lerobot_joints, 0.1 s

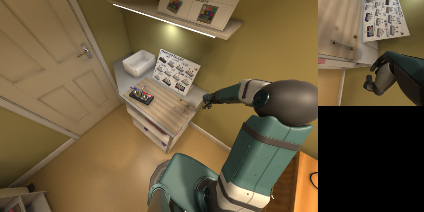R joints -19 31 113 3 -31, 572 170 145, 10 -30 -95, 72 68 -14, 6, tips 17 31 107, 18 62 108, 6 43 74. Torso joints 655. Base. Head 35 57. Camera -2 213 814, 45 31 -84, 57 -82 0
{"j1.pos": -18.9, "j2.pos": 31.3, "j3.pos": 113.3, "j4.pos": 2.7, "j5.pos": -31.4, "grip.pos": 6, "thumb_x.pos": 17.3, "thumb_y.pos": 31.4, "thumb_z.pos": 106.7, "index_x.pos": 17.8, "index_y.pos": 61.9, "index_z.pos": 108.1, "middle_x.pos": 6.3, "middle_y.pos": 43.2, "middle_z.pos": 74.4, "t1.pos": 655.4, "forward.pos": 0.0, "left.pos": 0.0, "turn_left.pos": 0.0, "pan.pos": 34.8, "tilt.pos": 56.6}

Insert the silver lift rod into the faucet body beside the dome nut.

{"j1.pos": -22.2, "j2.pos": 35.0, "j3.pos": 109.6, "j4.pos": 3.6, "j5.pos": -38.0, "grip.pos": 6, "thumb_x.pos": 17.2, "thumb_y.pos": 31.2, "thumb_z.pos": 106.8, "index_x.pos": 17.4, "index_y.pos": 62.0, "index_z.pos": 108.1, "middle_x.pos": 6.3, "middle_y.pos": 43.3, "middle_z.pos": 74.5, "t1.pos": 655.4, "forward.pos": 0.0, "left.pos": 0.0, "turn_left.pos": 0.0, "pan.pos": 34.8, "tilt.pos": 56.6}
